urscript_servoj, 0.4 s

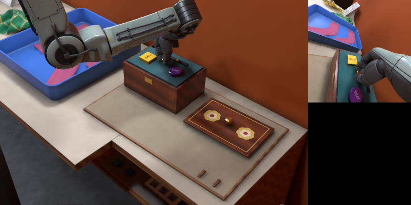R joints 9 5 94 40 -93 -80, 511 70 140, 2 4 -100, 25 97 5, 7, tips 20 43 148, 31 69 150, 9 69 149, -14 51 68. Torso joints 834. Camera -92 -892 891, 39 67 -64, 86 -51 0
servoj([0.1537, 0.0949, 1.6333, 0.6895, -1.6228, -1.3989])
rq_move(240)
set_thumb([0.020, 0.043, 0.148])
set_index([0.031, 0.069, 0.150])
set_middle([0.009, 0.069, 0.149])
set_ring([-0.014, 0.051, 0.068])
set_torso([0.834])

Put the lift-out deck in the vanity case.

servoj([0.1490, 0.0941, 1.6108, 0.6804, -1.6043, -1.4098])
rq_move(255)
set_thumb([0.023, 0.066, 0.139])
set_index([0.028, 0.056, 0.145])
set_middle([0.008, 0.058, 0.143])
set_ring([-0.013, 0.051, 0.067])
